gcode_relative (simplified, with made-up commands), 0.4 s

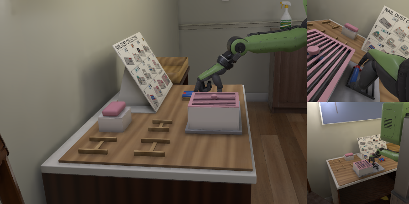R 427 -149 840, 4 16 -99, 98 -22 0, 40, tips 15 10 124, 15 84 126, 6 45 63, -10 44 56. Base. Camera 628 1111 1238, 0 -95 -30, -100 2 -6

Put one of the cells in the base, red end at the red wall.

G91 G1 X0.2 Y-0.3 Z-6.3 A0.0 B0.0 C0.0 S24.4
